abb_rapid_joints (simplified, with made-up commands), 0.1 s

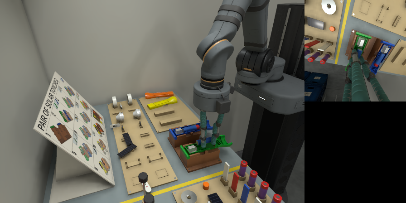R joints -27 2 17 125 -11 44 -46, 458 195 887, -1 0 -100, 86 -51 0, 27. Torso joints 703. Base. Camera 768 640 1324, -25 -84 -48, -95 31 -6
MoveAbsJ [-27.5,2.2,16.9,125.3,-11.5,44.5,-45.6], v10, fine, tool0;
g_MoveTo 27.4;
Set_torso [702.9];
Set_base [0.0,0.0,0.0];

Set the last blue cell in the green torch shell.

MoveAbsJ [-27.5,2.3,17.2,125.4,-11.2,43.8,-45.3], v30, fine, tool0;
g_MoveTo 23.6;
